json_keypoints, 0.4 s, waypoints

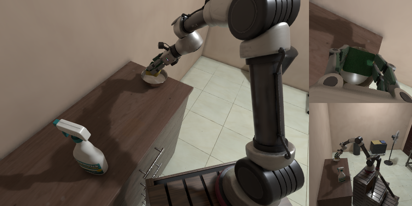R 906 102 106, 38 57 -73, 83 -56 0, 72. Camera 161 284 659, 65 -17 -74, -21 -98 3
{"arm": {"points": [860.0, 34.4, 193.1, 868.1, 128.3, 105.7, 944.0, 76.7, 105.5]}}

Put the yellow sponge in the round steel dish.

{"arm": {"points": [859.3, 35.2, 188.6, 868.7, 128.3, 101.0, 943.2, 77.6, 101.5]}}
